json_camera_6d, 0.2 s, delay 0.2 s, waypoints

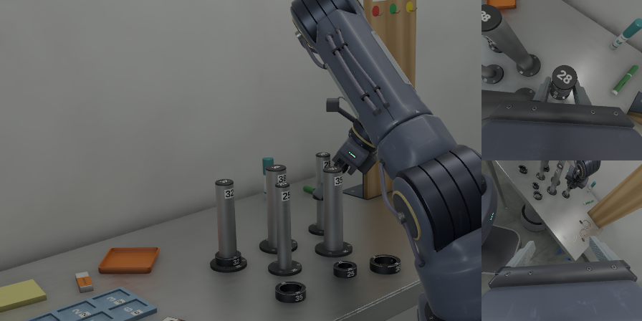R 605 -104 1244, -65 59 48, -4 -66 75, 110. L 160 53 1462, -56 73 39, 29 -26 92, 42. Camera 1332, -4 -96 -26
{"right": {"position": [0.605, -0.104, 1.244], "rotation": [-0.758, -0.472, -0.450, -0.039, -0.657, 0.753], "gripper": 0.110}, "left": {"position": [0.160, 0.053, 1.462], "rotation": [-0.776, -0.627, 0.071, 0.295, -0.261, 0.919], "gripper": 0.042}}

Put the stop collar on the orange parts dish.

{"right": {"position": [0.605, -0.104, 1.244], "rotation": [-0.758, -0.471, -0.451, -0.039, -0.658, 0.752], "gripper": 0.110}, "left": {"position": [0.157, -0.014, 1.444], "rotation": [-0.775, -0.629, 0.066, 0.292, -0.263, 0.920], "gripper": 0.032}}
